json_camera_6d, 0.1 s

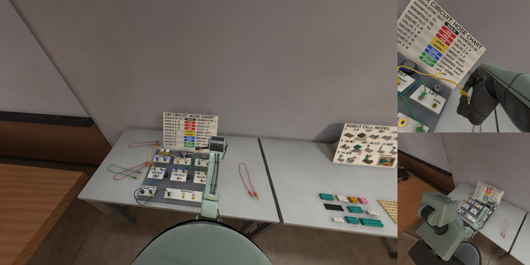R 93 122 883, 5 68 73, 14 -73 67, 0, tips 22 42 128, 25 68 130, 8 54 76, -14 52 67. Base. Head 3 44. Camera 889, 0 -72 -70
{"arm": {"position": [0.093, 0.122, 0.883], "rotation": [-0.989, -0.067, 0.133, 0.140, -0.726, 0.673], "gripper": 0.000, "thumb": [0.022, 0.042, 0.128], "index": [0.025, 0.068, 0.130], "middle": [0.008, 0.054, 0.076], "ring": [-0.014, 0.052, 0.067]}, "base": [0.000, 0.000, 0.000], "head": [0.053, 0.769]}

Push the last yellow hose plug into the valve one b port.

{"arm": {"position": [0.073, 0.074, 0.866], "rotation": [-0.981, -0.163, 0.107, 0.193, -0.731, 0.655], "gripper": 0.000, "thumb": [0.026, 0.060, 0.119], "index": [0.028, 0.052, 0.121], "middle": [0.008, 0.053, 0.077], "ring": [-0.014, 0.052, 0.067]}, "base": [0.000, 0.000, 0.000], "head": [0.053, 0.770]}
